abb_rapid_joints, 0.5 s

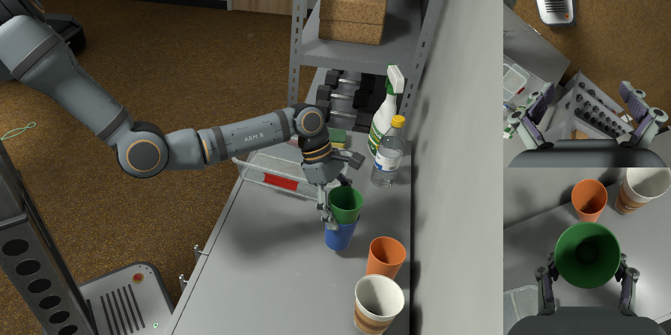R joints 25 23 68 -6 -78 -118, 575 -505 1011, 19 -48 -86, -93 -36 0, 72. L joints -1 136 118 132 -70 21, 403 336 1341, 0 0 -100, 0 100 0, 106. Torso joints 928. Camera 119 -948 1678, 35 67 -66, 88 -47 -1
T_ROB_R: MoveAbsJ [24.7,23.5,67.6,-5.8,-78.4,-118.0], vmax, fine, tool0;
T_ROB_R: g_MoveTo 71.9;
T_ROB_L: MoveAbsJ [-0.5,135.5,118.1,131.7,-69.9,20.6], vmax, fine, tool0;
T_ROB_L: g_MoveTo 106.0;
Set_torso [927.7];

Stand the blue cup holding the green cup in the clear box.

T_ROB_R: MoveAbsJ [26.0,13.8,82.4,-10.9,-88.3,-131.4], vmax, fine, tool0;
T_ROB_R: g_MoveTo 62.6;
